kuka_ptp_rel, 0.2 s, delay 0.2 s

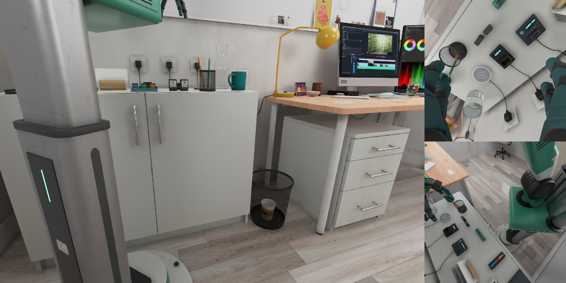R joints -17 25 98 0 56 -73, 510 137 1137, 0 0 -100, 0 100 0, 126, tips 18 -74 147, 18 74 147, -18 74 147, -18 -74 147. Torso joints 899. Camera -349 -515 852, 86 43 -30, 45 -89 1

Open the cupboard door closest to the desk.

PTP_REL {A1 -0.01, A2 -0.08, A3 -0.22, A4 0.00, A5 0.31, A6 0.00}
SET_torso({t1 -13.2})
